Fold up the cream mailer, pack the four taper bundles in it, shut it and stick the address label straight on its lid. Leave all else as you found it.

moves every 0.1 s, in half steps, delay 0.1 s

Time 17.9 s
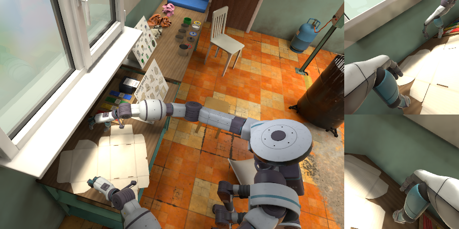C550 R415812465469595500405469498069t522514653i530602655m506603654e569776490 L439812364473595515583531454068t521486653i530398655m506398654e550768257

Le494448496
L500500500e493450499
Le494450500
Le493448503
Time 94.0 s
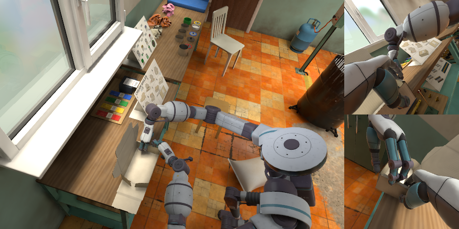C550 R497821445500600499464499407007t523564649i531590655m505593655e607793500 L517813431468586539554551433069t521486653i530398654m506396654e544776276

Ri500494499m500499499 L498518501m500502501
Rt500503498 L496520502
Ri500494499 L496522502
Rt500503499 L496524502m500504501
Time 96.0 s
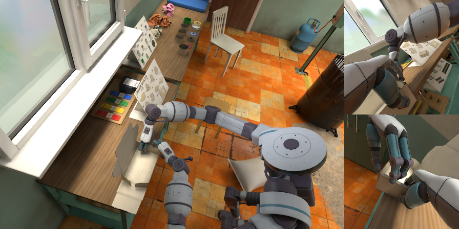C550 R497822445500600499464499407008t523563649i531589655m505593654e607793500 L517811431468586539554551433064t521486653i530398654m506405655e544775276

L498512501m500499499
L498514501m500498499
L498516501m501497500
L498518501m501497501
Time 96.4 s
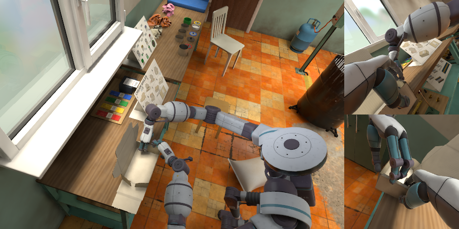C550 R497822445500600500464499407008t523562649i531589655m505593654e607792500 L517812430468586539554551433065t521486653i530398654m506403653e544776276

L496520502m500496501
L496520502
L495522503m499497502
L495524503m499497502
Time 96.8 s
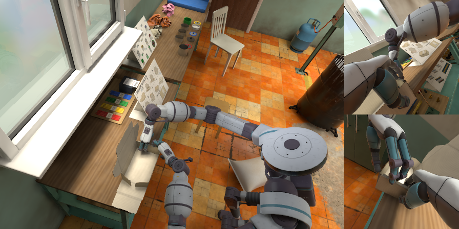C550 R497822445500600500464500407009t523562649i530589654m505593654e607792500 L517813430467586540553552433067t521486653i530398654m506399653e545777275

L495526503
L495528503m499499502
L495530503m499500503
L495532503m500502503
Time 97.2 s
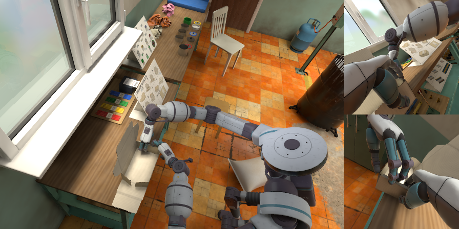C550 R497822445500600500464500407009t523562649i530589654m505593654e607792500 L517813430466585541553553433070t521486653i530398654m506393654e545778275

L495534503m500504503
Lm500507502
Lm499509501
Lm499512501
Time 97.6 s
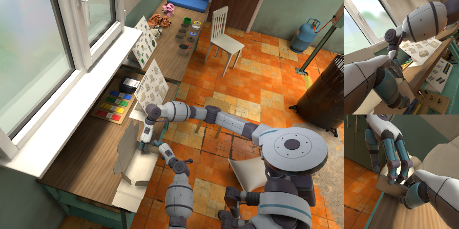C550 R497822445500600500464500407009t523562650i530589654m505593654e607793500 L517814430465584541552554434072t521486653i530398654m506389655e546780275

Lm500514500
Rt501503499i499497500 L492526502t500504500i500496500m500511500
R499512498t500501500i500499500 L493506503t500507500i500493500m500508500e488472508
Rt500499500i501500500m500501500 L495482498t500510500i500490500m500503501e487456504
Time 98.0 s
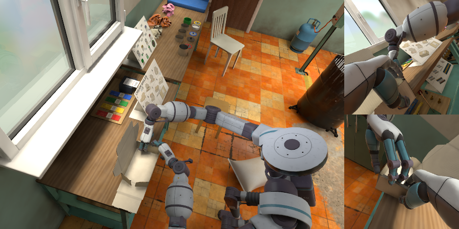C550 R497822445500600500464500407009t523562650i530589655m505593654e607793500 L517814430465584541552554434076t521490653i530394654m505392655e545779275

R500510496502500499500i500501500 L500456478t500509500i500491500m501499501e492444484
R502506495t500499500i500501500m500501500 L507436450497500493500m501494500e504438452
R503502492502500499500t500499500m500501500 L504434420498498492500m500493499e519442424
R503502492t500497500i500502500m500503500 L496448404501494488500m500495499e533450411
